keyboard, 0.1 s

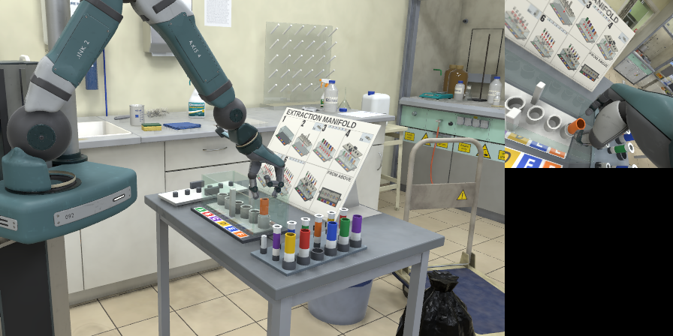R 44 357 1146, -4 100 4, 93 3 37, 21, tips 15 22 124, 15 72 125, 6 44 74. Base. Camera 464, 1 25 97, 100 -3 0

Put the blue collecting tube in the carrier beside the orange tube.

> d5 r10 s3 e1 x1
